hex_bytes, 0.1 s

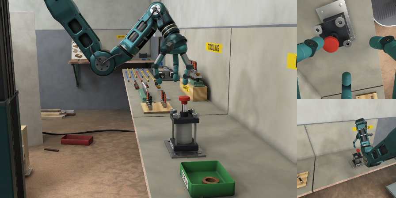R 87 172 1216, 0 100 0, -74 0 67, 83, tips 0 -50 152, 44 25 152, -43 25 152. Base. Camera 433, 0 20 98, 100 1 0

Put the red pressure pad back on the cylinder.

done
